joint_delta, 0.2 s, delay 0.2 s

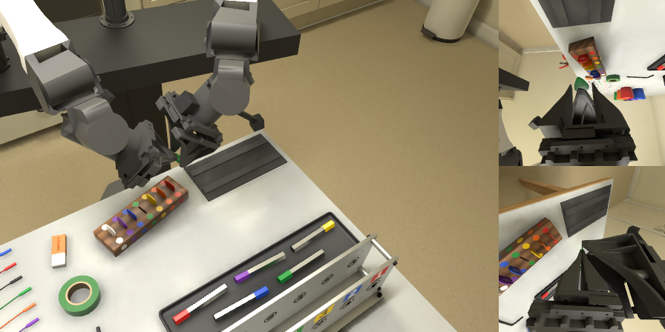R joints 19 43 72 34 53 34, 507 -18 112, 18 70 -69, 1 71 71, 1. L joints 25 49 56 51 50 -47, 509 -1 109, 1 -71 -70, 99 11 -11, 36. Camera 1039 -135 709, -58 30 -76, 39 92 6

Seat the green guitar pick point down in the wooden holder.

R500501500500504491499 L496493503514499498500
